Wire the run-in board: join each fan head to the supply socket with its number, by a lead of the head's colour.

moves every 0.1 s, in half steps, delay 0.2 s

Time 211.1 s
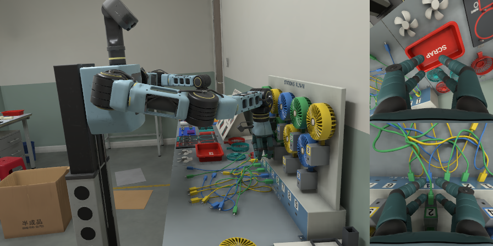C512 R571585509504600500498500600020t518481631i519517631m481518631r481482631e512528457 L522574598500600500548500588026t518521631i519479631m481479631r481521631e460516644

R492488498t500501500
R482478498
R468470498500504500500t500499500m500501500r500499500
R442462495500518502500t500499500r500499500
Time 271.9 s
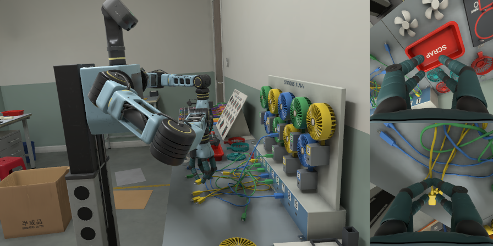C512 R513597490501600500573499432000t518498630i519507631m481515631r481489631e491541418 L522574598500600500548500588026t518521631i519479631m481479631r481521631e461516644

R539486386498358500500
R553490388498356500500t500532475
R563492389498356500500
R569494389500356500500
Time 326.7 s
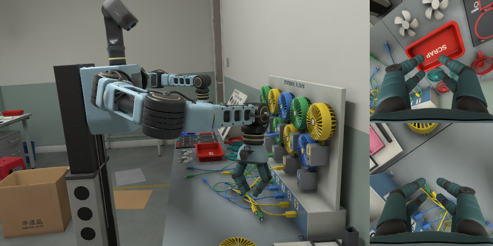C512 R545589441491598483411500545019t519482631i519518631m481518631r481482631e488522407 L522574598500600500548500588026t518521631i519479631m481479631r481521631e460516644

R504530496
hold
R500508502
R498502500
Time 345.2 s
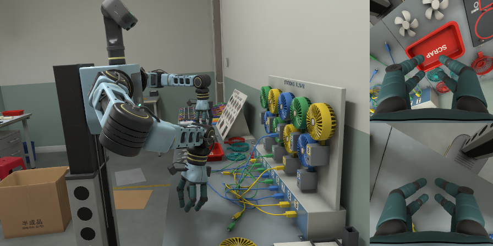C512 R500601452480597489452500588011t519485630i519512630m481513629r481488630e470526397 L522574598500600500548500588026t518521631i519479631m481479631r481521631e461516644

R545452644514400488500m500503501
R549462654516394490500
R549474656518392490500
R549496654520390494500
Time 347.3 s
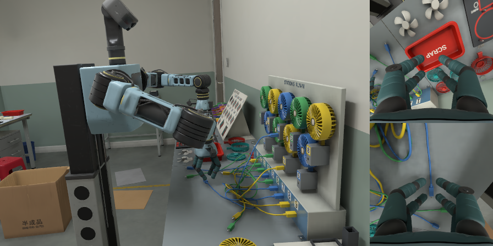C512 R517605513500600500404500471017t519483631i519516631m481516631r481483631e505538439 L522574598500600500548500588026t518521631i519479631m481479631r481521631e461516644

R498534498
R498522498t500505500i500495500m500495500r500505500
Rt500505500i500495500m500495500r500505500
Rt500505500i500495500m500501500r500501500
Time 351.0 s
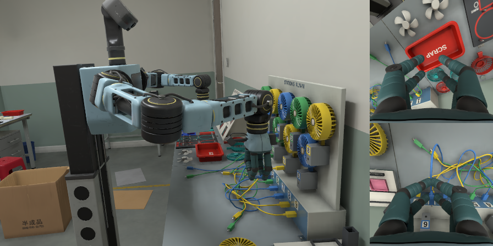C512 R553580448499600500495500600000t519495629i519504630m481511631r481490631e488524407 L522574598500600500548500588026t518521631i519479631m481479631r481521631e461516644

R524516500
R512510500500500498500
hold
hold
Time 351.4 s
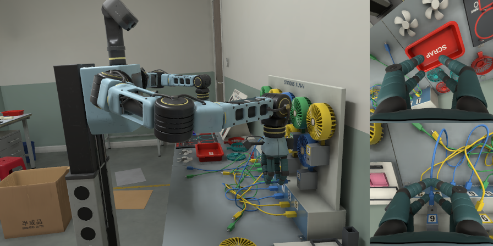C512 R562583446499600500500500600000t519495629i519504630m481511631r481490631e494525413 L522574598500600500548500588026t518521631i519479631m481479631r481521631e460516644

hold
hold
R508498500
R516500500500500504500
R522500502
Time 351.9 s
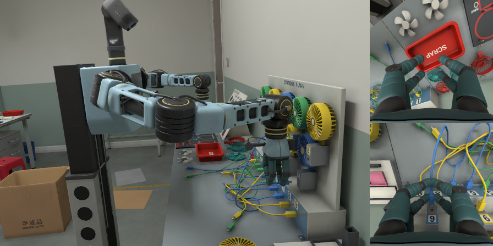C512 R563584446499600500500500600000t519495629i519504630m481511631r481490631e494526413 L522574598500600500548500588026t518521631i519479631m481479631r481521631e460516644

R522504502
R520506500
R516506500
R516504500
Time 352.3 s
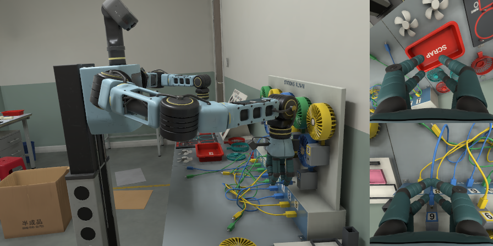C512 R566584446497600500500500600000t519495629i519504630m481511631r481490631e497526417 L522574598500600500548500588026t518521631i519479631m481479631r481521631e460516644

R516502500
R518502500
R518502500
R516502498
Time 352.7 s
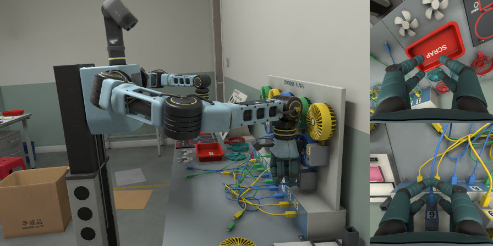C512 R569585446497600500500500600000t519495629i519504630m481511631r481490631e499526419 L522574598500600500548500588026t518521631i519479631m481479631r481521631e460516644

hold
hold
R506500500
hold
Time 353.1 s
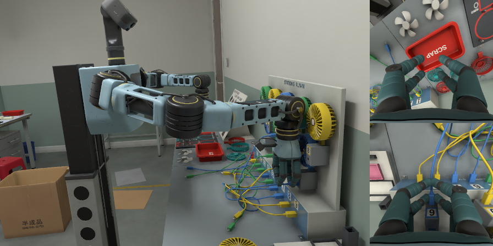C512 R571585446497600500500500600000t519495629i519504630m481511631r481490631e500526421 L522574598500600500548500588026t518521631i519479631m481479631r481521631e461516644

hold
R500498500
R492498500
hold
R492498500
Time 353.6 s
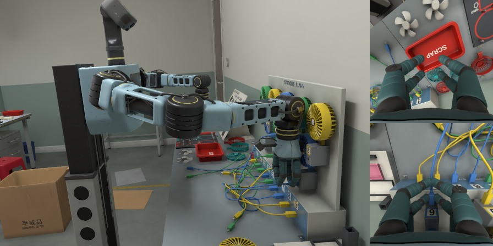C512 R571585446497600500500500600000t519495629i519504630m481511631r481490631e500526421 L521574598500600500548500588026t518521631i519479631m481479631r481521631e461516644

hold
hold
hold
R496498500t500529479m500455461
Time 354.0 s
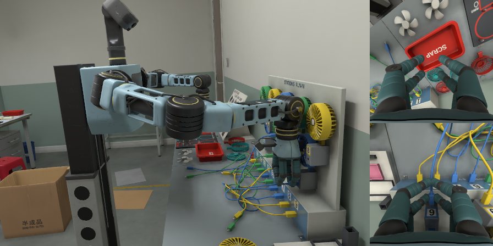C512 R570585446498600500500500600000t519495629i519504630m481511631r481490631e499526420 L522574598500600500548500588026t518521631i519479631m481479631r481521631e460516644

R500498500t500521486i500468474m500463473r500536473
Rt500502497i500492493m500486492r500514492
Rt500489502i500511501m500505500r500495500
Rt500486502i500514501m500508500r500492500
Rt500487502i500515502m500508500r500492500
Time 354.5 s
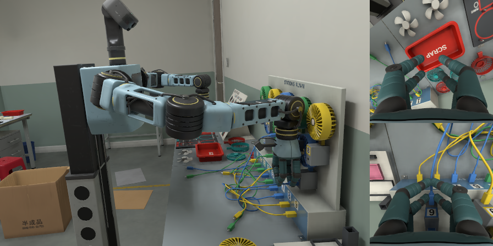C512 R570585446498600500501500600000t519494629i519505629m481511631r481489631e500526420 L522574598500600500548500588026t518521631i519479631m481479631r481521631e460516644

Rt500494501i500508502m500506501
Rt500499500m500502500r500498500
R496494498t500501500
R492488498i500499500m500499500
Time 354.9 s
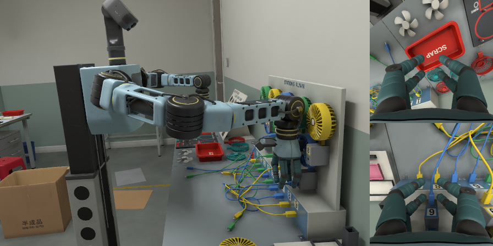C512 R571585446498600500501500600022t519481631i519519631m481519631r481481631e500526420 L522574598500600500548500588026t518521631i519479631m481479631r481521631e460516644

R482478498e494486486
R466468500500504500500i500498499m500500501
R438462501500518500500t500505498i500492497m500494498r500506498
R408462501500536498500t500502500i500499500m500498500r500502501
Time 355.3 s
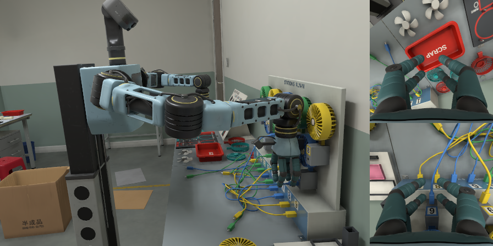C512 R569583446498600500500500600020t519482631i519518631m481519631r481481631e499525419 L522574598500600500548500588026t518521631i519479631m481479631r481521631e460516644

R378468501500566498500t500505498i500492497m500492497r500507498
R360478501500592498500t500498501i500502501m500501501r500498501
R368494501500614498500t500499501r500499501
R386508501500628500500
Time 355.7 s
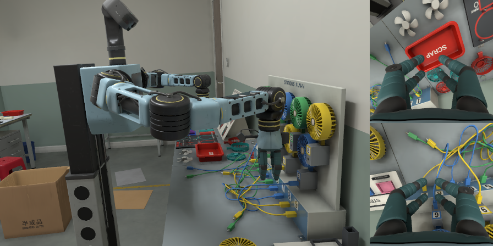C512 R556577447500600500522500598011t519485630i519513630m481514630r481486630e491523410 L522574598500600500548500588026t518521631i519479631m481479631r481521631e460516644

R418522503500638500500e450498468
R444530502502644502500e468500482
R462536502502646502500
R470540502502646500500
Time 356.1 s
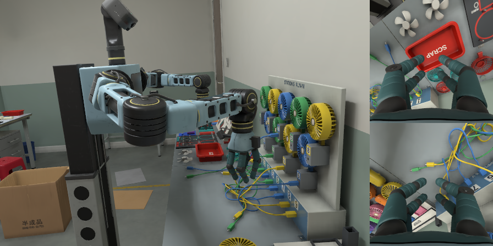C512 R540578447501600499578500563016t519484631i519516631m481516631r481483631e479523401 L522574598500600500548500588026t518521631i519479631m481479631r481521631e461516644

R474542502500646500500
R474542502500644500500
R476546502500634500500
R480550502500616500500
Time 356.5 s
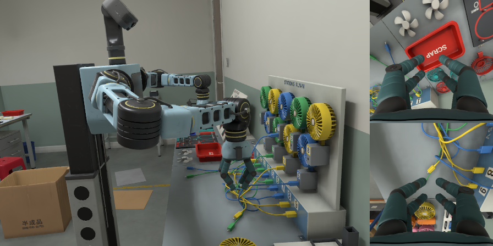C512 R535585447500600499599500490016t519484631i519516631m481516631r481483631e476524399 L522574598500600500548500588026t518521631i519479631m481479631r481521631e461516644

R486558502500584500500
R490564500500554500500
R494558500502528498500
R496546500
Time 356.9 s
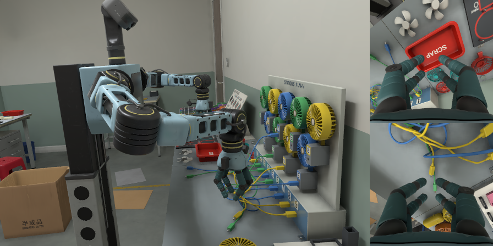C512 R532593447500600499577500436016t519484631i519516631m481516631r481483631e474527399 L522574598500600500548500588026t518521631i519479631m481479631r481521631e461516644

R496530500
R498516500500502500500
Re504496500
hold
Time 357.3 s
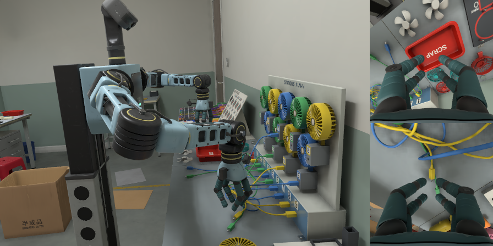C512 R532600447500600500571500430016t519484631i519516631m481516631r481483631e474529400 L522574598500600500548500588026t518521631i519479631m481479631r481521631e461516644

hold
hold
hold
hold
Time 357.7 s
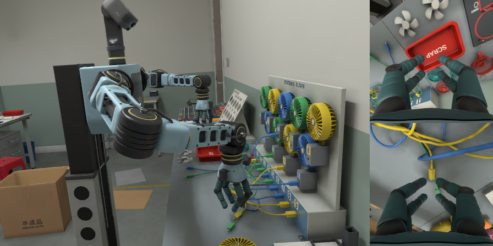C512 R532601447500600500571500429016t519484631i519516631m481516631r481483631e474529400 L522574598500600500548500588026t518521631i519479631m481479631r481521631e461516644

R508516508504498496500t500497500i500503500m500503500r500497500
R516532514508496492500
R518546518510496490500m500502500r500498500
R516550516508496490500
R514542516506498492500
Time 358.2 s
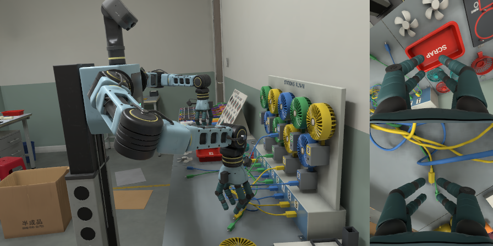C512 R534603449502600502572500430021t519481631i519518631m481519631r481481631e475530400 L522574598500600500548500588026t518521631i519479631m481479631r481521631e461516644

R516530518
R518518524
R518508526
R514504526500506500500
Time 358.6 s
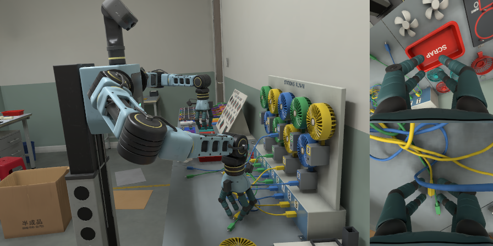C512 R536610451505600505572500431022t519481631i519519631m481519631r481481631e476533402 L522574598500600500548500588026t518521631i519479631m481479631r481521631e461516644

R506500522500512500500
R498500518500516500500
R494500512500516500500t500505500i500495500m500495500r500506500
R494500508500512500500
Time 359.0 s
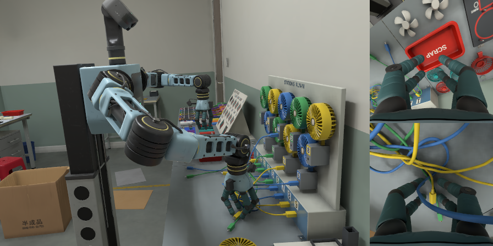C512 R539611455506600505570500429022t519481631i519519631m481519631r481481631e479535405 L522574598500600500548500588026t518521631i519479631m481479631r481521631e461516644

R498500502t500506500m500494500r500506500
Rt500506500i500495500m500494500r500506500
Rt500506500i500495500m500494500r500506500
R500498498t500506499m500499499r500501499
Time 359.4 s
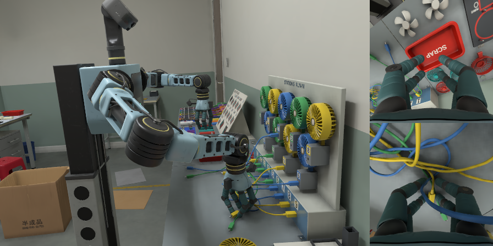C512 R538611456506600505565500424012t519486631i519514631m481515632r481486632e479536405 L522574598500600500548500588026t518521631i519479631m481479631r481521631e461516644

Rt500506500i500495500
R500500498t500506500i500494500m500500499
R500500498t500506499
Rt500507499i500493499
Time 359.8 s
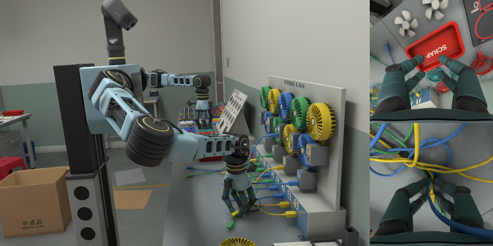C512 R538611456506600505565500424004t519491632i519512632m481514631r481486632e479536405 L522574598500600500548500588026t518521631i519479631m481479631r481521631e461516644

Rt500503499i500495499
Rt500516492i500476488m500479491r500520491
Rt500528481i500460470m500462475r500537475
Rt500535472i500452454m500454461r500546461
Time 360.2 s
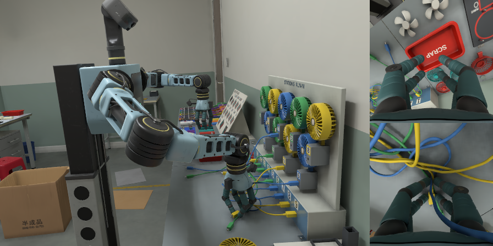C512 R539611456506600505565500424002t519493633i519511633m481514631r481487631e479536405 L522574598500600500548500588026t518521631i519479631m481479631r481521631e461516644

hold
Rm500457462r500544461
R496496498i500453455
R494492496
R488486490500498500500
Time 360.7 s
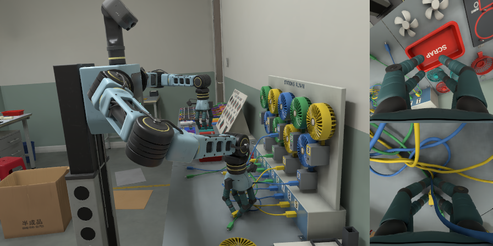C512 R539611456506600505565500424000t519494632i519509632m481510630r481489630e479536405 L522574598500600500548500588026t518521631i519479631m481479631r481521631e461516644

R482480480500494500500
R474476470498488502500
R466474460498480502500
R462470454496474504500
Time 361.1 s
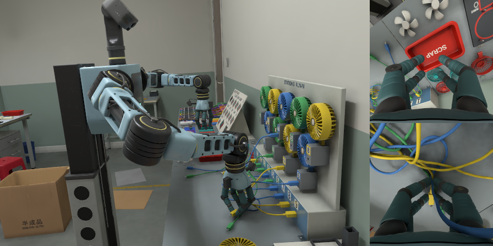C512 R537609454506600505567500425000t519494632i519509632m481510630r481489630e478535404 L522574598500600500548500588026t518521631i519479631m481479631r481521631e461516644

R462470450494468504500
R468466450494462506500t500534473
R476464452494456506500
R484466460494456506500
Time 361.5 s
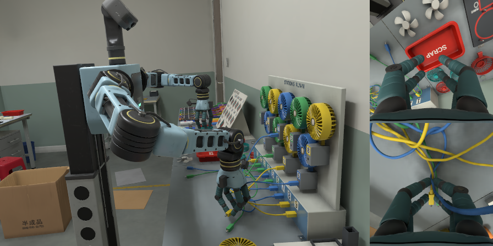C512 R532604448504600503576499435000t519494632i519509632m481510630r481489630e473530399 L522574598500600500548500588026t518521631i519479631m481479631r481521631e461516644

R490472468494462504500
R494480478496472502500
hold
Ri500453456
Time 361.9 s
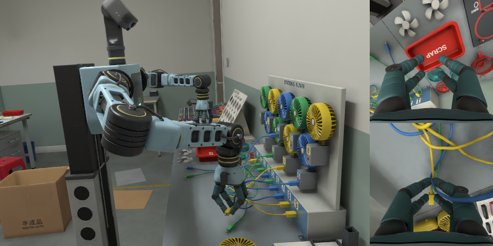C512 R529599442501600501589500454000t519494632i519509632m481510630r481489630e469526397 L522574598500600500548500588026t518521631i519479631m481479631r481521631e461516644

hold
hold
R498500500500502500500
R492508504500508500500
R482516510500518500500
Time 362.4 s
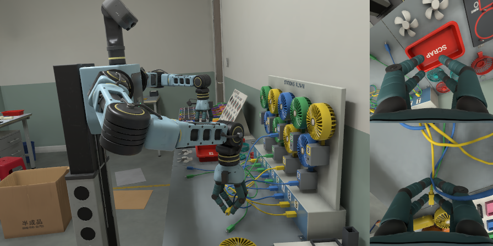C512 R529599440500600500591500458000t519494632i519509632m481510630r481489630e469526396 L522574598500600500548500588026t518521631i519479631m481479631r481521631e461516644

R470530518500530500500
R462540522500540500500
R462546522500542500500
R468546518500538500500
